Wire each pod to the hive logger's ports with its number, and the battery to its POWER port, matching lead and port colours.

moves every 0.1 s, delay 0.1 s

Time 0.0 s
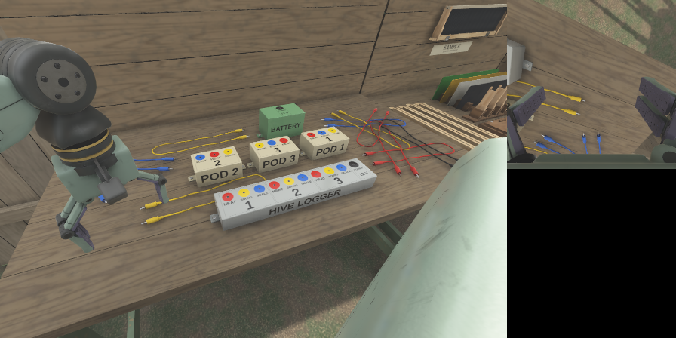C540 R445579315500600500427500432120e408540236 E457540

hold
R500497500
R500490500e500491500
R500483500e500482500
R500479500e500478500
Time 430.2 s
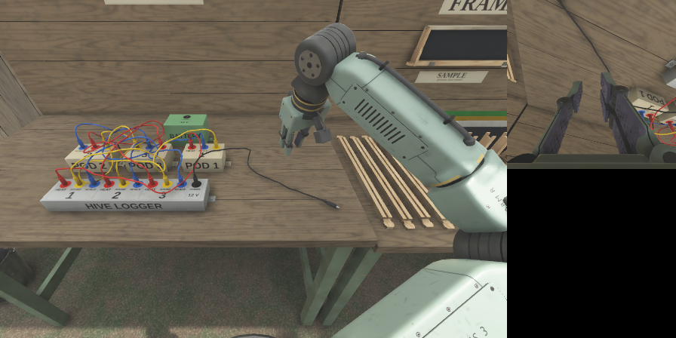C540 R525576372496592540408512463026e581562288 E500540

R514505497495522507500
R515506496494525507500e502494493
R515506496494526507500e501482488
R515506496494526507500e501480486
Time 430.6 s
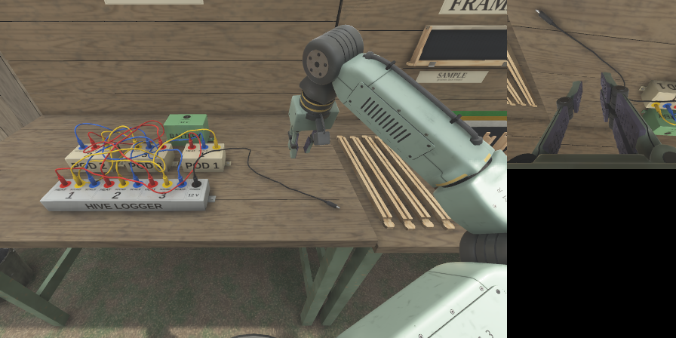C540 R530578371499594533400500495026e581561287 E500540

R514506496495526506500e500488492
R514507497495527506500e500494496
R514507497495526505500e499495499
R513506497495526504500e499494498
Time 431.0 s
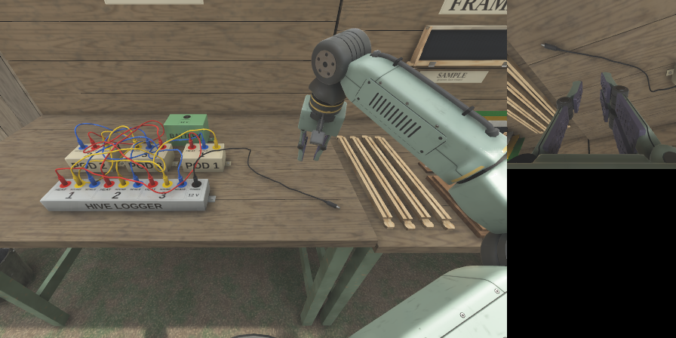C540 R537581369501597526406492534026e582556283 E500540

R513506497495527504500e499494498
R512506497496527504500e499494498
R511507497496527503500
R511507498496527502500
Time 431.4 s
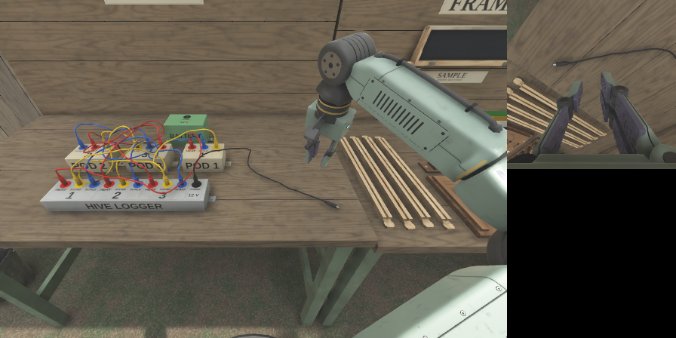C540 R542584368504598518428491568026e581553282 E500540

R510507498496527501500
R510506498496527501500e497492501
R509507498497528501500e497492501
R509507498497527500500e497494501
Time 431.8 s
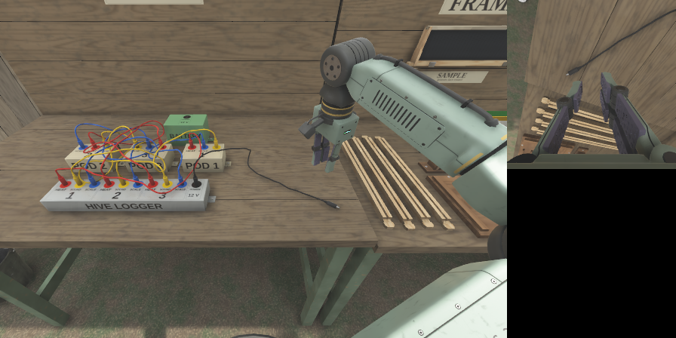C540 R547587367508599510461494592026e580551283 E500540

R509508498497528500500e497495502
R508508498497528499500e496493503
R506508498498527498500
R506509498498527498500
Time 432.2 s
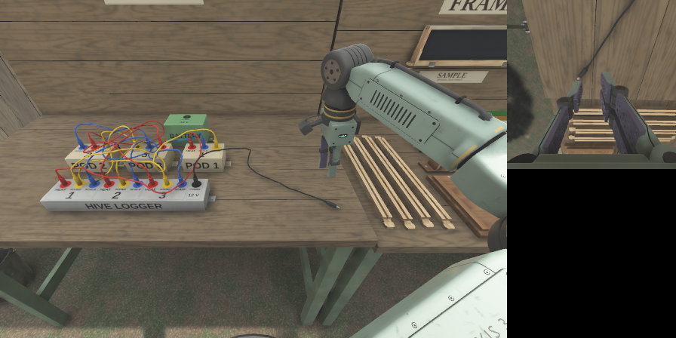C540 R550590366511599501501498600026e579548284 E500540

R506509499498528498500
R505510500498527497500
R503510500498524497500
R503511499499519497500e497497504
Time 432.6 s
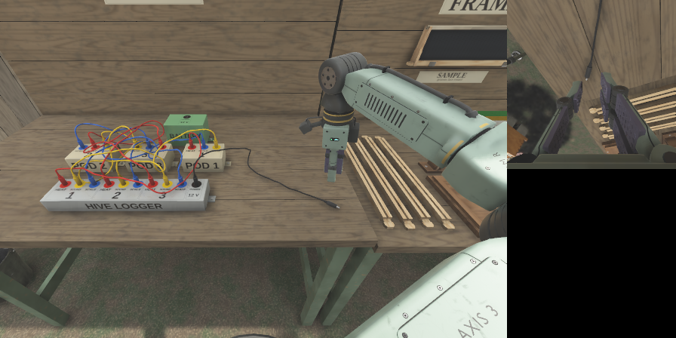C540 R552594366514599493540500592026e577547286 E500540

R503517499500511498500e500500500
R502521499
R501515499
hold
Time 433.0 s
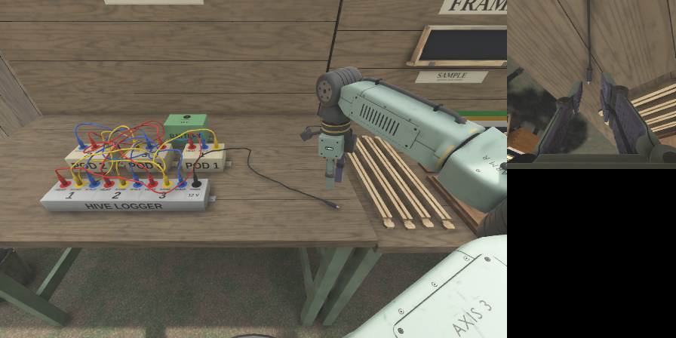C540 R553602365515598491553500585026e577548287 E500540

R500500500500500500500
hold
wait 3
R501500499
hold
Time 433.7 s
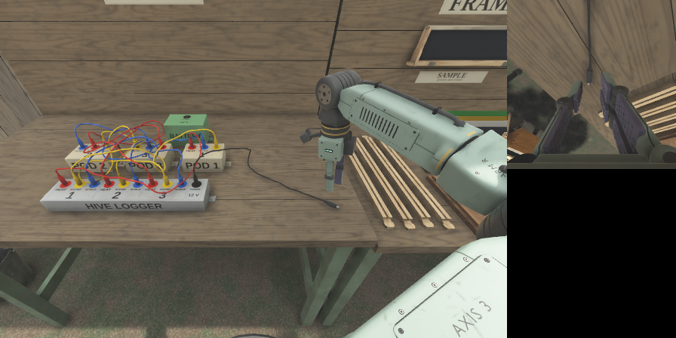C540 R553602365515598491553500585026e577549287 E500540

hold
hold
R500516498500503500500
R501532496500505500500
R502534497500505500500
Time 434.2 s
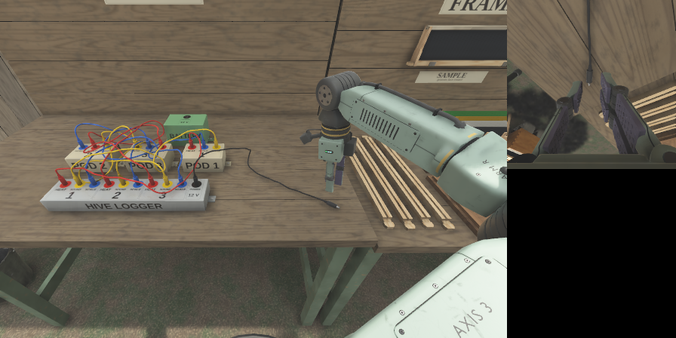C540 R554605365515598491554500584026e578550287 E500540

R501527499
R500520500500501500500e502507501
R499514500
R500506500
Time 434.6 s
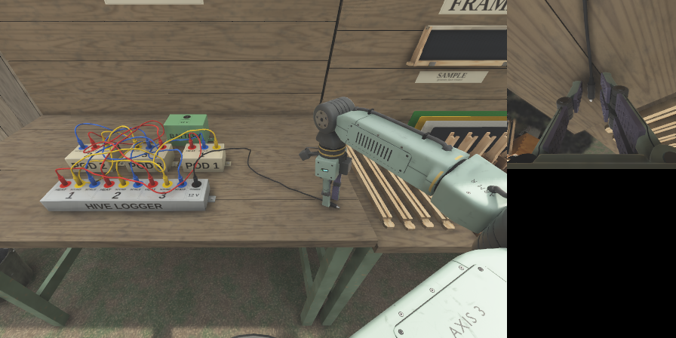C540 R554617364514598490558500582026e580556287 E500540

hold
hold
R500501500500500500474
hold
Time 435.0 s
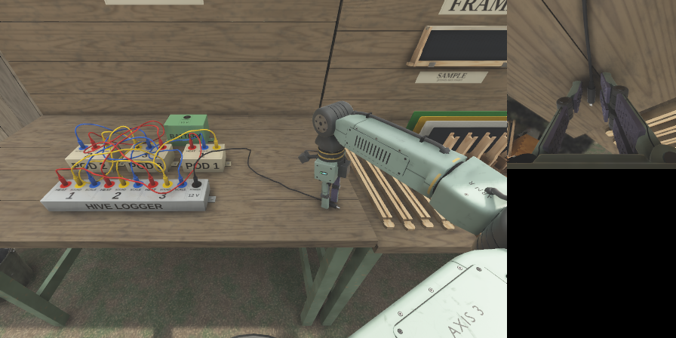C540 R554619364514599490558500582026e580556287 E500540

hold
hold
hold
hold
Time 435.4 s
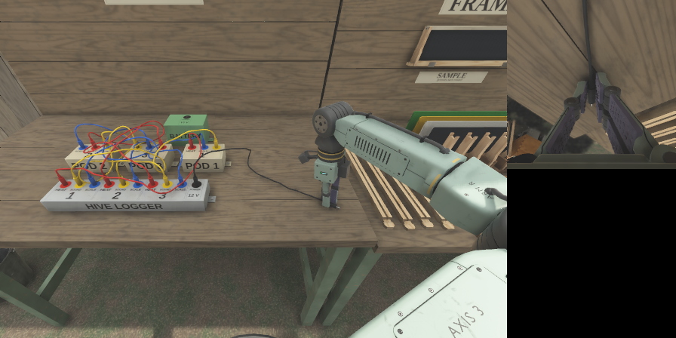C540 R554619364514599490558500582012e580556287 E500540

hold
hold
hold
hold
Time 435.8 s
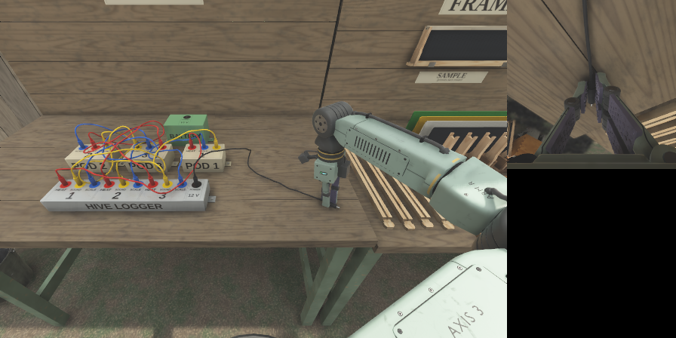C540 R554619364514598490558500582011e580556287 E500540

R500487500
R498472500500500501500
R494455501502500505500e497482493
R489445502505500509500
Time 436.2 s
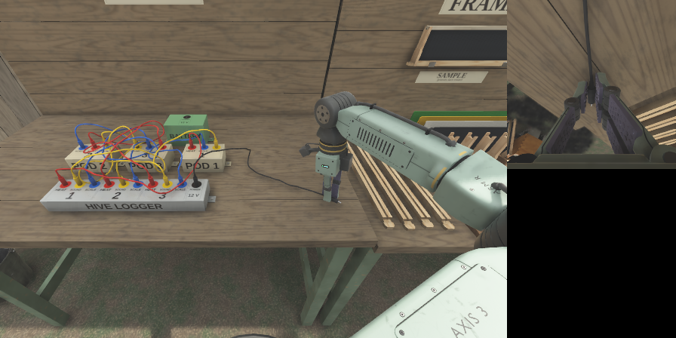C540 R553611364513599491558500582011e580554286 E500540

R483441503509501515500
R476441505512501521500
R468447507513501524500e506505489
R461450510514500525500e505508493
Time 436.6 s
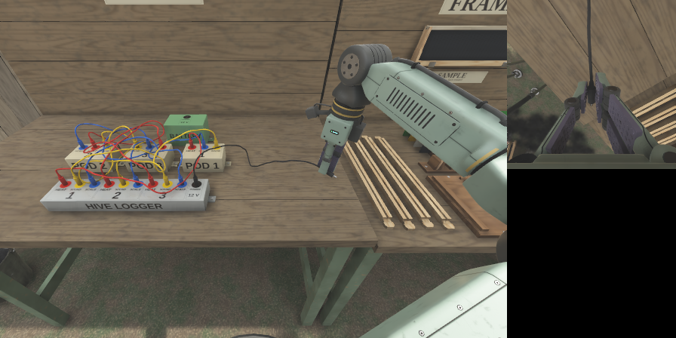C540 R545586366489599505558502581011e580550281 E500540

R455454513515500526500e505513498
R451461515515500525500e505519503
R447466517514499525500e504523508
R444470520514499525500e502526513
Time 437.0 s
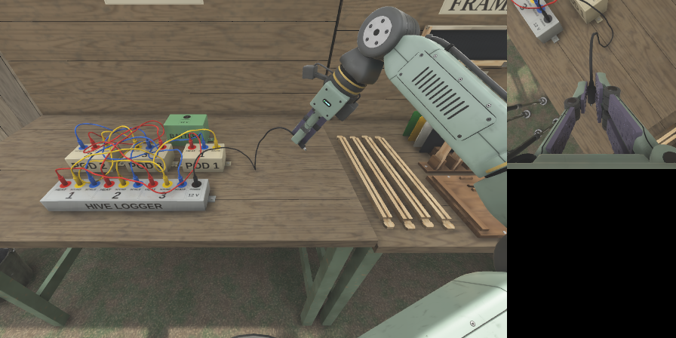C540 R525567371455586525556506582011e582554280 E500540

R444476522514499523500e500528516
R443480524514499522500e498528518
R442484526514499521500
R442488529514500521500
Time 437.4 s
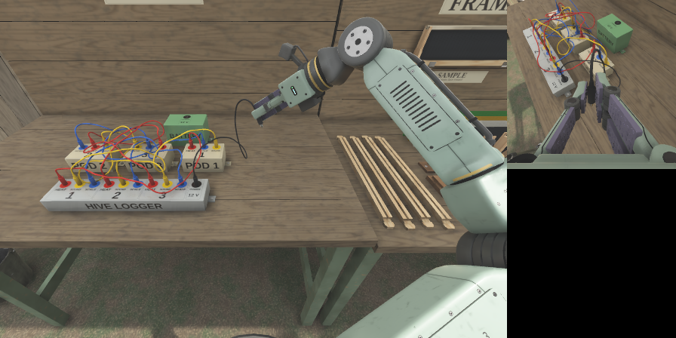C540 R501557381430560539553507585011e582564287 E500540

R444493531513500519500
R444496533512500518500e483531532
R446501535512500517500
R448504537511500515500e474529535
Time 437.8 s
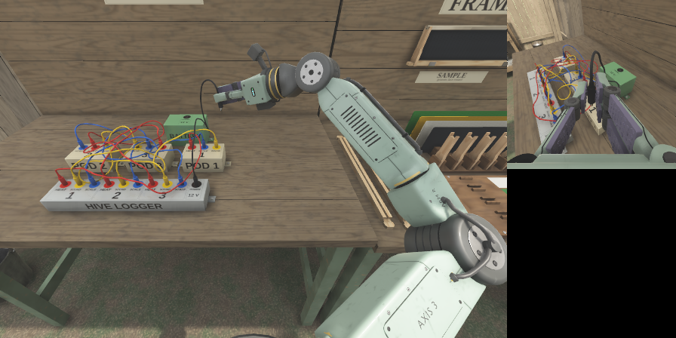C540 R478554394417532546550505586011e576577300 E500540

R451508540507500510500e469516537
R453511542504501504500e466506536
R455515546503501501500e461501537
R460519548
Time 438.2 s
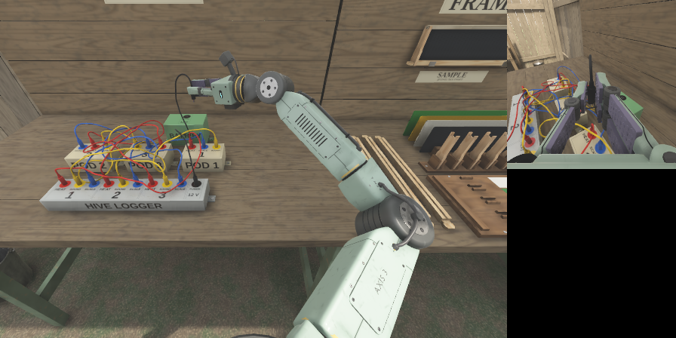C540 R457557411414518548549503587011e563584315 E500540

R466525548501501500500
R470528550502501499500
R475532551
R480535551501501499500e450510522
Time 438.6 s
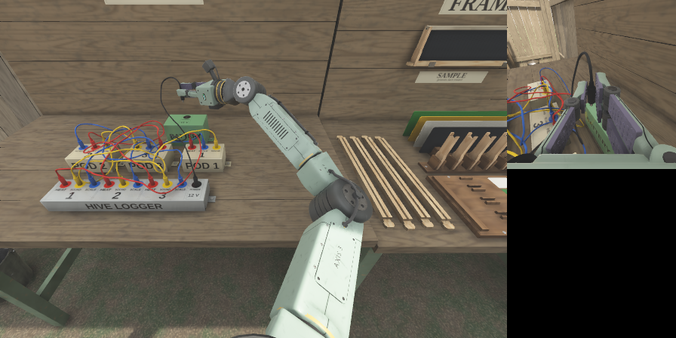C540 R444566432414517548549501587011e544588329 E500540

R486534544e455507517
R491529535e461504513
R494524528e466501510
R495520521e473499507
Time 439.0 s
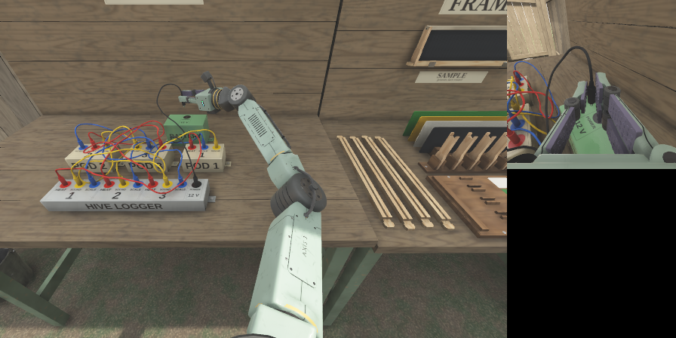C540 R438579449414517548549501587011e524591337 E500540

R497512511
hold
hold
hold
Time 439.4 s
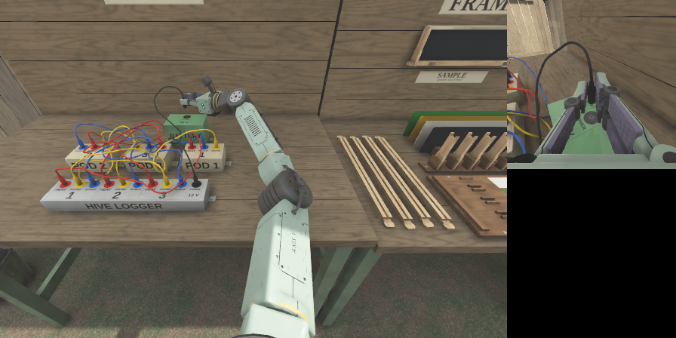C540 R437583453415517549550500587011e517590339 E500540

hold
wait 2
R500508501
R500515501501500500500
R500517500
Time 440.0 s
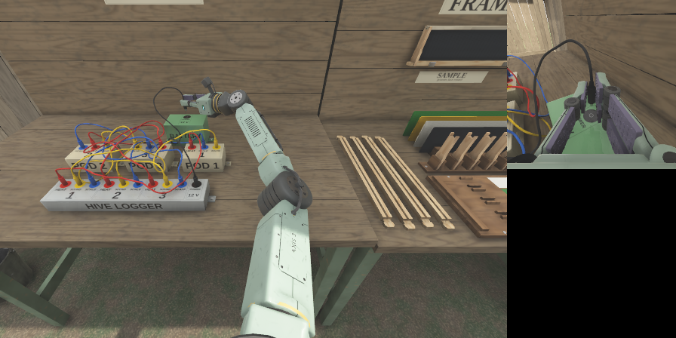C540 R438585453415517549550500587011e517591339 E500540

R500514500
R500511500
R500510500
R500505500
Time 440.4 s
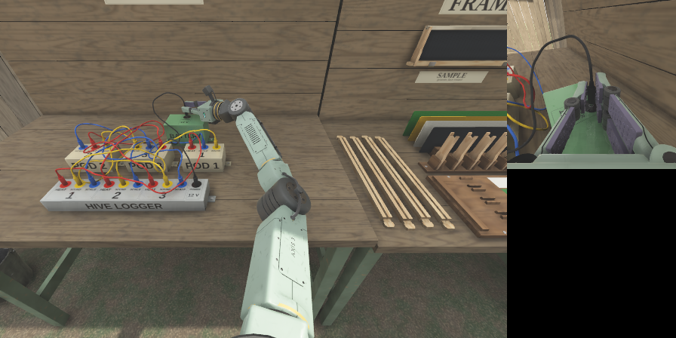C540 R437591453415517549550500587011e517595338 E500540

hold
hold
R500505500
R500506500
hold
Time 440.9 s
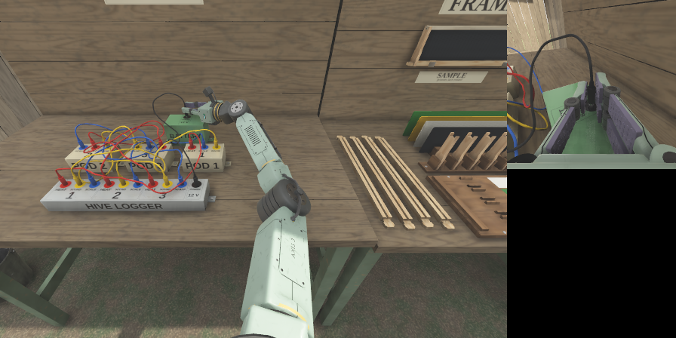C540 R437591453415516549550499587011e517596338 E500540

hold
R500503500
R500502500
R499502501
hold
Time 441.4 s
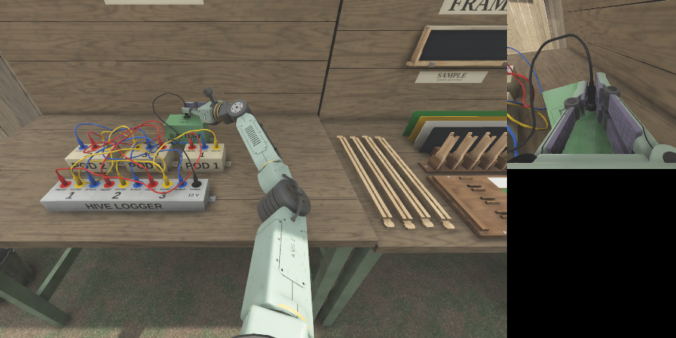C540 R438591453415516549550499587011e517596338 E500540

R499502501
R499502501500500499500
R499503501
R499505501
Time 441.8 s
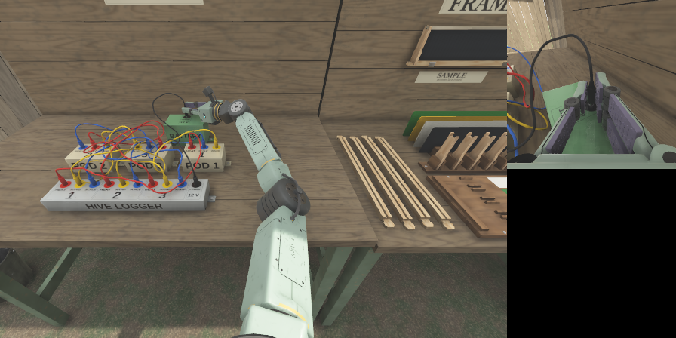C540 R437591453415517549550499587011e517595338 E500540

hold
hold
R499506501499500499500
R500508501498500498500
R500514501498500496500
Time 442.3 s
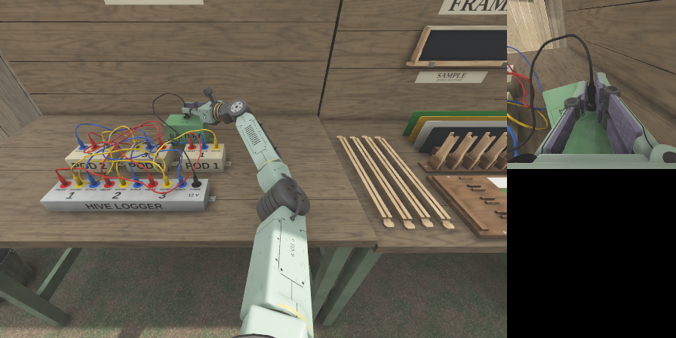C540 R437591453415517549550499587011e517596338 E500540

R499520501497500496500
R499520501497500496500
R500518501497499497500
R500507500499499499500
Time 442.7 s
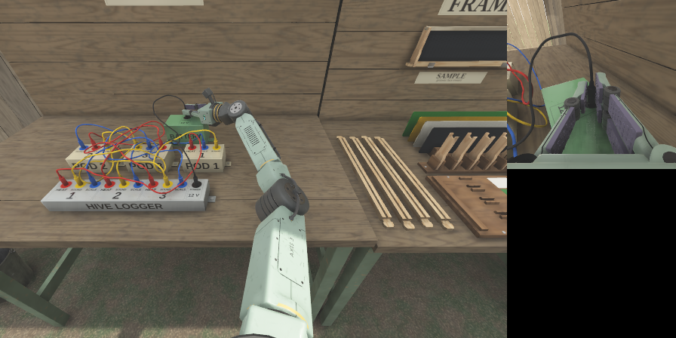C540 R437593454415518549550499587011e516596339 E500540

R500500500500500501500
R500498500500500502500
hold
hold
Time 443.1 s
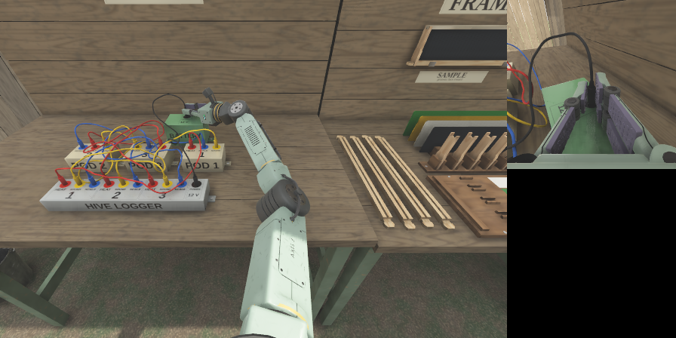C540 R437593453415517549550499587011e517596338 E500540

R500497500500500500515
hold
R500498500
hold
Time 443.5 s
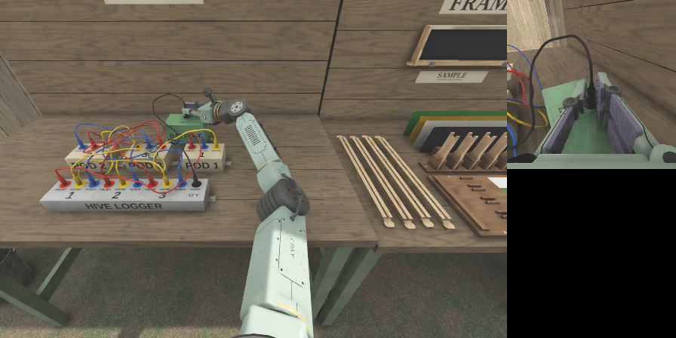C540 R437592453415517549550499587017e517596338 E500540

hold
hold
hold
hold
R508498495500500500508
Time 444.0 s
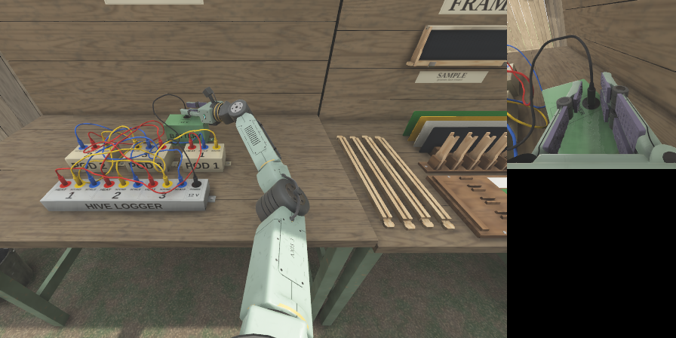C540 R437592453415517549550499587026e516596338 E500540

R517494490e525503493
R528489485e535503490
R533484481e538503487
R536479480e537501486
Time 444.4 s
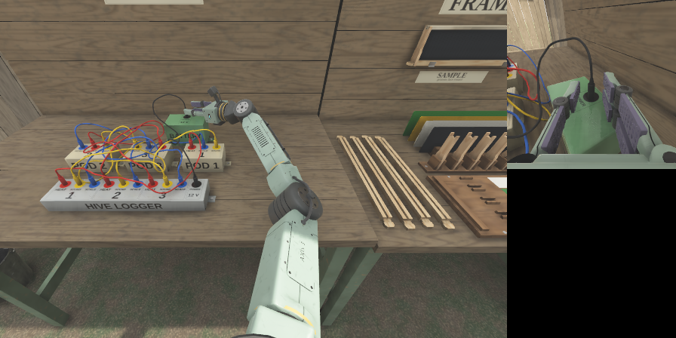C540 R444589449415517549550499587034e526597336 E500540

R534475480e533497487
R531470482e529491488
R527467484e523486492
R520466488e517483494
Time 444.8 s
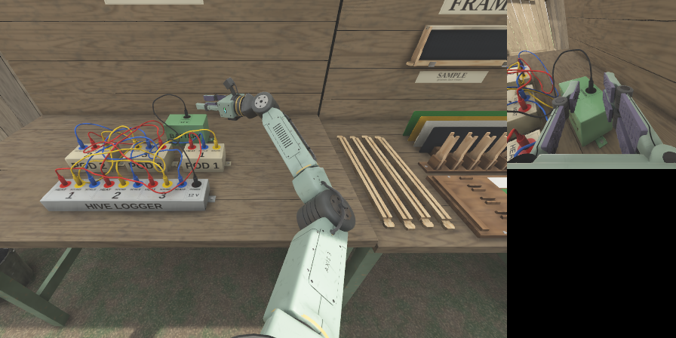C540 R459579441415517550550499587034e540596330 E500540

R514468492e510484497
R507472496e503486500
R505477498e502487500
R502487499e501490501
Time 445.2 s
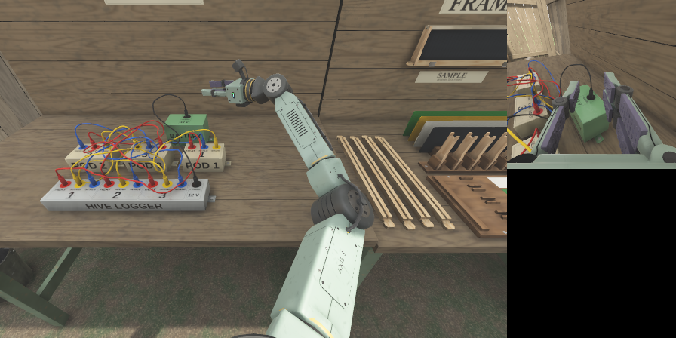C540 R465565437415517549550499587034e546589328 E500540

R501496500
hold
hold
hold
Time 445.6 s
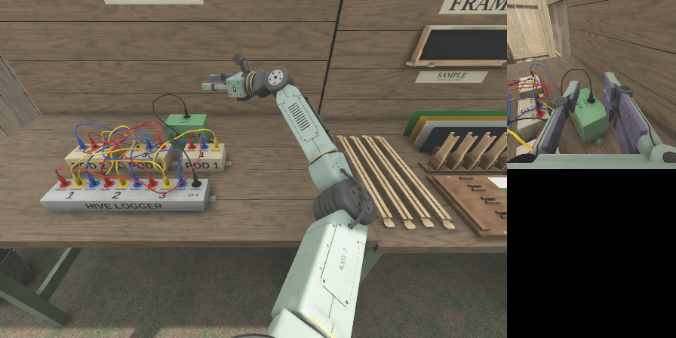C540 R466562437415517549550499587034e546586328 E500540

hold
hold
hold
hold
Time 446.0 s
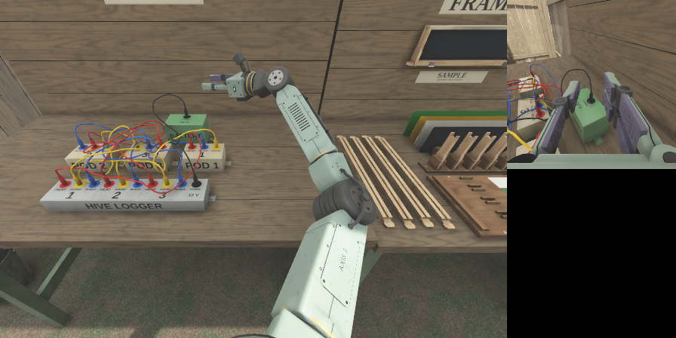C540 R466562437415517549550499587034e546587328 E500540

hold
hold
hold
hold
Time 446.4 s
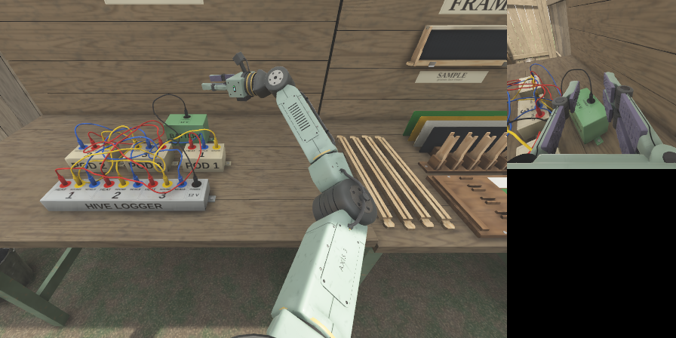C540 R466562437415517549550499587034e546587328 E500540

done
